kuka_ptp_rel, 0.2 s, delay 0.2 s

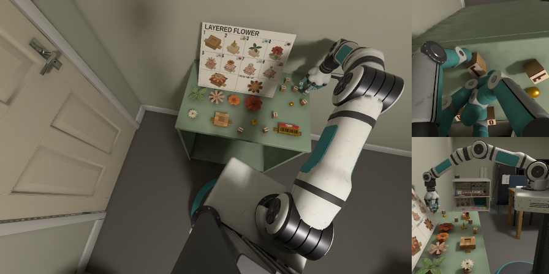R joints -3 64 56 0 60 -137, 764 42 29, 0 1 -100, -77 64 1, 30, tips 0 -32 147, -20 7 93, 11 15 147, -11 15 147, 13 4 122. Torso joints 662. Base. Camera -8 216 781, 31 19 -93, 52 -85 0

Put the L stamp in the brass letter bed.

GRIP(2.7)
SET_middle({middle_x -3.1, middle_y -4.4, middle_z -2.2})
SET_ring({ring_x 3.1, ring_y -4.4, ring_z -2.2})
